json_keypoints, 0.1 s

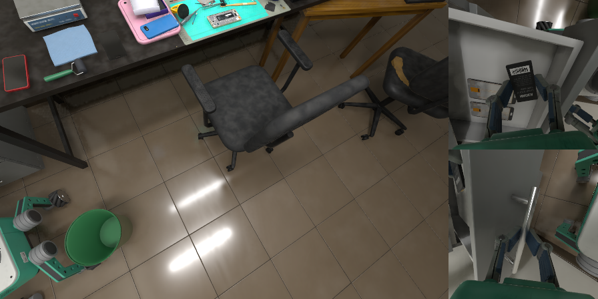R 235 61 24, 64 -9 -76, -76 11 -64, 8. L 357 -38 81, 0 0 -100, -96 -28 0, 41. Base. Camera -406 -880 895, 19 -27 -94, -61 -79 10
{"right": {"points": [158.4, 71.8, 116.3, 245.3, 59.7, 33.4, 224.4, 62.6, 15.6]}, "left": {"points": [357.5, -38.3, 201.1, 327.8, -47.0, 81.2, 386.8, -29.8, 81.1]}, "base": [0.0, 0.0, 0.000]}

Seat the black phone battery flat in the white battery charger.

{"right": {"points": [157.9, 70.9, 116.1, 242.0, 59.0, 30.8, 226.5, 61.1, 17.6]}, "left": {"points": [370.6, -40.3, 213.3, 346.6, -47.3, 93.3, 394.1, -33.6, 93.2]}}
